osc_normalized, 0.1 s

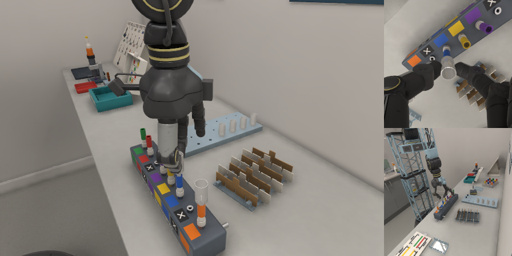R 534 -243 164, 2 3 -100, 59 81 4, 15, tips 0 -20 175, 30 103 173, 0 18 177, -30 98 176. Base. Camera 405 -584 434, 37 78 -50, 90 -44 -2

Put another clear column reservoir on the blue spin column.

[-0.004, 0.000, -0.016, 0.000, 0.000, 0.000, 0.99, 0.000, 0.000, 0.000, 0.000, 0.000, 0.000, 0.000, 0.000, 0.000, 0.000, 0.000, 0.000, 0.000, 0.000, 0.000]
